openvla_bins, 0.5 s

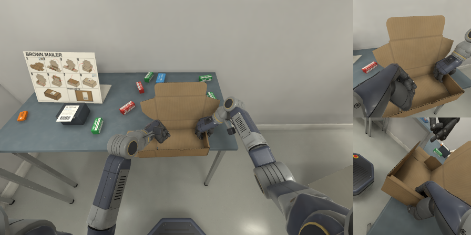R 143 102 786, 8 64 77, -100 6 5, 4, tips 15 38 123, 20 57 123, 4 58 125, -13 59 121, -28 58 109. L -38 78 650, 57 44 70, 9 81 -58, 0, tips 21 -45 80, 17 -48 124, 6 -44 75, -10 -40 66, -22 -39 59. Base. Head 0 50. Camera 689, 0 -64 -77

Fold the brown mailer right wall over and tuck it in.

128 128 128 128 128 128 0 128 128 128 128 128 128 128 128 128 128 128 128 128 128 128 223 126 125 166 95 187 0 128 128 128 128 129 128 128 128 128 128 128 128 128 128 128 128 128 128 128 128
